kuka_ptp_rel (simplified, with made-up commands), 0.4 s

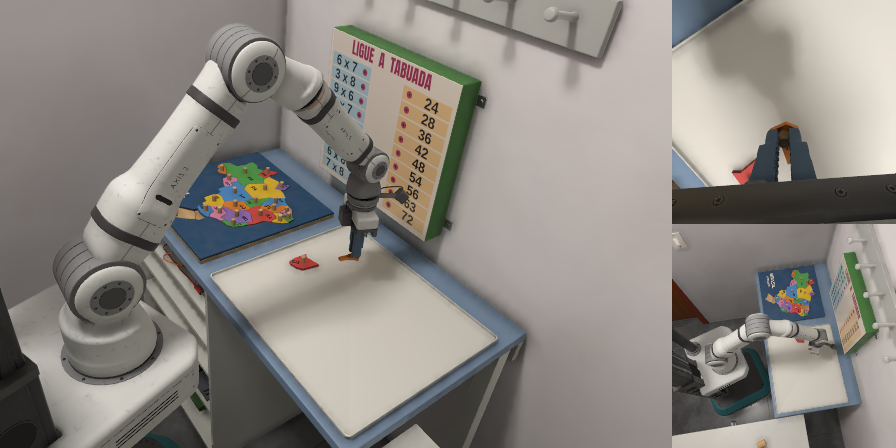R joints 19 34 101 -1 44 23, 572 -177 847, 0 -1 -100, -66 -75 1, 10. Torso joints 429. Camera -298 -617 1580, 71 41 -57, 56 -82 10

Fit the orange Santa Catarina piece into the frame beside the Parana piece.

PTP_REL {A1 -11.18, A2 -4.62, A3 8.60, A4 0.17, A5 -4.38, A6 32.30}
GRIP(0.1)
